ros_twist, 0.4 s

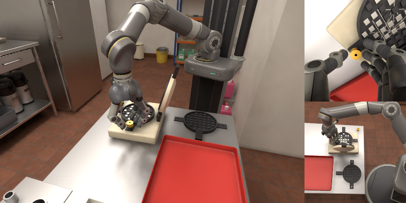R 716 -27 87, -5 1 -100, -94 34 5, 33, tips 0 -29 176, 30 27 178, 0 27 178, -30 26 178. Base. Camera 1097 368 497, -69 -51 -51, -60 80 0

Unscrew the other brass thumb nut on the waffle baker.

twist: {linear: {x: -0.006, y: 0.002, z: 0.015}, angular: {x: 0.00, y: 0.01, z: -1.73}}
gripper: {position: 0.034}
thumb: {thumb_x: 0.000, thumb_y: 0.000, thumb_z: 0.000}
index: {index_x: 0.000, index_y: 0.000, index_z: 0.000}
middle: {middle_x: 0.000, middle_y: 0.000, middle_z: 0.000}
ring: {ring_x: 0.000, ring_y: 0.000, ring_z: 0.000}
cmd_vel: {linear: {x: 0.000, y: 0.000}, angular: {z: 0.000}}
